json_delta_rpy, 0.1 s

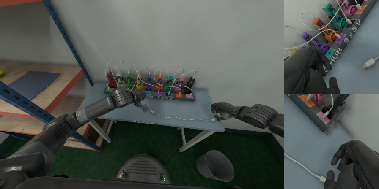R 397 -422 55, 3 -5 -100, 100 9 3, 4, tips 18 33 106, 18 61 107, 7 43 74, -10 40 66, -21 39 60. L 447 31 90, 15 -2 -99, -86 49 -15, 7, tips 18 -31 106, 18 -63 108, 6 -43 74, -10 -40 66, -22 -39 60. Base. Camera 90 3 579, 65 4 -76, 5 -100 0

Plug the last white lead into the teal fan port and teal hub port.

{"right": {"position": {"x": -0.9, "y": -10.1, "z": -9.2}, "rotation": {"roll": -0.7, "pitch": 0.5, "yaw": 0.2}}, "left": {"position": {"x": -2.8, "y": -16.7, "z": -13.2}, "rotation": {"roll": 1.2, "pitch": 1.7, "yaw": 0.8}}}
